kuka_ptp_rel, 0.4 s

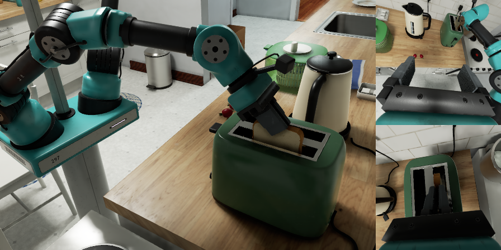R joints -22 57 50 -37 41 27, 904 -22 230, 68 11 -73, 15 -99 0, 7. L joints -40 -22 133 -64 42 -110, 387 205 436, 84 -11 -53, -4 -99 13, 94. Camera 1140 -538 596, -57 62 -55, 76 65 -6

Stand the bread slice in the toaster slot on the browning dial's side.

R: PTP_REL {A1 0.04, A2 0.28, A3 -0.87, A4 0.85, A5 0.85, A6 -0.82}
R: GRIP(33.7)
